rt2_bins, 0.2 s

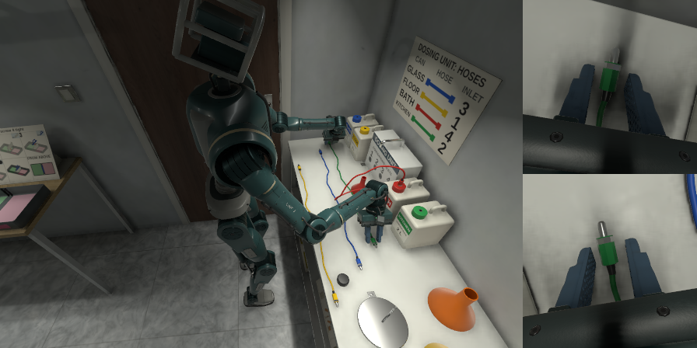R 494 -277 15, -4 -42 -91, -99 10 -1, 31. L 554 352 15, 4 47 -88, 100 -9 0, 31. Base. Camera 51 -711 875, 6 72 -69, 98 -16 -7

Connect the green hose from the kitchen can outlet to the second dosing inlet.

0 128 128 128 128 128 128 255 128 128 128 128 128 128 255 128 128 128
